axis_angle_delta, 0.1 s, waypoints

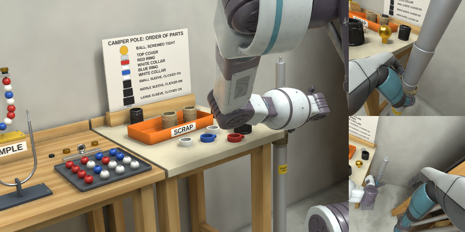R 540 -364 1166, 0 0 -100, 100 0 0, 119, tips 21 -14 152, 30 130 154, 6 130 155. L 791 -175 769, 66 -24 -71, -33 -94 1, 40, tips 21 -17 153, 21 -97 154, 9 -56 79. Camera -815 522 1367, 95 -15 -29, -18 -98 -7

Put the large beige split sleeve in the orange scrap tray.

right position: 0.0 0.1 0.0; rotation: -0.68 -0.73 -0.06 0.2; thumb: 0.0 0.0 0.0; index: 0.0 0.0 0.0
left position: 0.4 0.2 10.2; rotation: 0.00 0.00 -1.00 18.1; gripper: 2.5; thumb: 0.4 -3.4 -0.7; index: 0.5 3.1 -0.7; middle: 0.0 0.0 0.0
